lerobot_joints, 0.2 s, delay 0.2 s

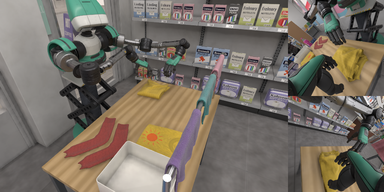R joints 98 18 -87 114 57 -70 55, 423 126 125, 1 1 -100, 71 70 1, 60, tips 15 10 124, 21 84 125, 4 84 125, -13 85 122, -27 87 109. L joints 85 32 -50 53 98 -109 -92, 588 227 129, -1 0 -100, 42 91 0, 60, tips 15 -10 124, 21 -84 125, 4 -84 125, -13 -85 121, -28 -86 109. Torso joints 171. Base. Camera 971 -838 666, -41 73 -55, 88 48 -2
{"right_j1.pos": 98.4, "right_j2.pos": 18.2, "right_j3.pos": -86.7, "right_j4.pos": 113.8, "right_j5.pos": 57.1, "right_j6.pos": -70.4, "right_j7.pos": 55.0, "right_grip.pos": 62, "right_thumb_x.pos": 15.2, "right_thumb_y.pos": 9.5, "right_thumb_z.pos": 124.2, "right_index_x.pos": 21.2, "right_index_y.pos": 84.0, "right_index_z.pos": 125.2, "right_middle_x.pos": 3.6, "right_middle_y.pos": 84.2, "right_middle_z.pos": 125.2, "right_ring_x.pos": -12.7, "right_ring_y.pos": 84.6, "right_ring_z.pos": 121.7, "right_little_x.pos": -27.4, "right_little_y.pos": 87.3, "right_little_z.pos": 109.4, "left_j1.pos": 85.1, "left_j2.pos": 32.2, "left_j3.pos": -50.1, "left_j4.pos": 52.6, "left_j5.pos": 97.6, "left_j6.pos": -109.3, "left_j7.pos": -92.4, "left_grip.pos": 62, "left_thumb_x.pos": 14.6, "left_thumb_y.pos": -9.8, "left_thumb_z.pos": 124.0, "left_index_x.pos": 21.2, "left_index_y.pos": -84.4, "left_index_z.pos": 125.2, "left_middle_x.pos": 3.8, "left_middle_y.pos": -84.4, "left_middle_z.pos": 124.9, "left_ring_x.pos": -12.6, "left_ring_y.pos": -84.7, "left_ring_z.pos": 121.4, "left_little_x.pos": -28.0, "left_little_y.pos": -86.5, "left_little_z.pos": 109.2, "t1.pos": 170.8, "forward.pos": 0.0, "left.pos": 0.0, "turn_left.pos": 0.0}

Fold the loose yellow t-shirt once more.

{"right_j1.pos": 98.3, "right_j2.pos": 18.4, "right_j3.pos": -86.7, "right_j4.pos": 113.7, "right_j5.pos": 57.2, "right_j6.pos": -70.2, "right_j7.pos": 54.8, "right_grip.pos": 62, "right_thumb_x.pos": 15.5, "right_thumb_y.pos": 9.8, "right_thumb_z.pos": 124.2, "right_index_x.pos": 21.2, "right_index_y.pos": 84.2, "right_index_z.pos": 125.2, "right_middle_x.pos": 3.6, "right_middle_y.pos": 84.4, "right_middle_z.pos": 125.3, "right_ring_x.pos": -12.7, "right_ring_y.pos": 84.8, "right_ring_z.pos": 121.7, "right_little_x.pos": -27.3, "right_little_y.pos": 87.3, "right_little_z.pos": 109.4, "left_j1.pos": 85.4, "left_j2.pos": 31.7, "left_j3.pos": -50.3, "left_j4.pos": 51.8, "left_j5.pos": 97.3, "left_j6.pos": -109.4, "left_j7.pos": -92.6, "left_grip.pos": 63, "left_thumb_x.pos": 14.8, "left_thumb_y.pos": -10.4, "left_thumb_z.pos": 124.0, "left_index_x.pos": 21.2, "left_index_y.pos": -84.6, "left_index_z.pos": 125.2, "left_middle_x.pos": 3.9, "left_middle_y.pos": -84.6, "left_middle_z.pos": 125.0, "left_ring_x.pos": -12.5, "left_ring_y.pos": -84.0, "left_ring_z.pos": 121.4, "left_little_x.pos": -27.9, "left_little_y.pos": -86.4, "left_little_z.pos": 109.2, "t1.pos": 170.8, "forward.pos": -0.7, "left.pos": 76.0, "turn_left.pos": -8.8}
